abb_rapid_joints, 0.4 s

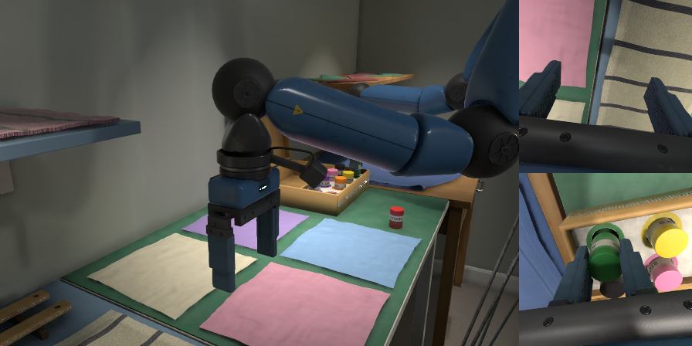R joints 18 22 70 0 -92 -19, 543 -369 90, 0 0 -100, 0 100 0, 33. L joints 39 13 97 0 -110 -39, 412 485 166, 0 0 -100, 0 100 0, 94. Torso joints 760. Base. Camera 146 886 426, 50 -82 -27, -85 -52 -1
T_ROB_R: MoveAbsJ [18.4,21.7,70.1,0.1,-91.5,-18.6], vmax, fine, tool0;
T_ROB_R: g_MoveTo 33.1;
T_ROB_L: MoveAbsJ [39.1,12.7,96.9,0.0,-109.6,-39.1], vmax, fine, tool0;
T_ROB_L: g_MoveTo 94.0;
Set_torso [760.1];
Set_base [0.0,0.0,0.0];

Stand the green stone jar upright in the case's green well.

T_ROB_R: MoveAbsJ [18.4,21.8,68.2,0.1,-89.8,-18.6], vmax, fine, tool0;
T_ROB_R: g_MoveTo 30.2;
Set_base [-0.1,0.0,0.0];
